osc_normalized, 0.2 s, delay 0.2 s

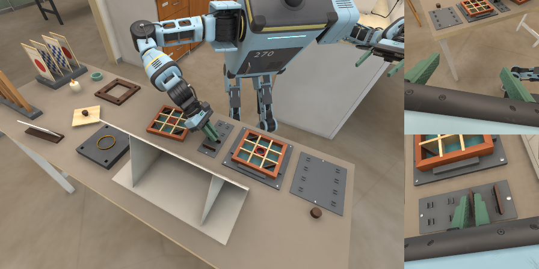R 477 -363 29, 44 54 -72, 78 -63 0, 12. L 369 297 199, 36 -78 -52, -93 -32 -17, 110. Base. Camera 970 -506 623, -65 12 -75, 17 98 1

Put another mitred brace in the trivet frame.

[0.000, 0.000, 0.000, 0.000, 0.000, 0.000, 0.98, 0.000, 0.000, 0.000, 0.000, 0.000, 0.000, -1.00, 0.000, 0.000, 0.000]
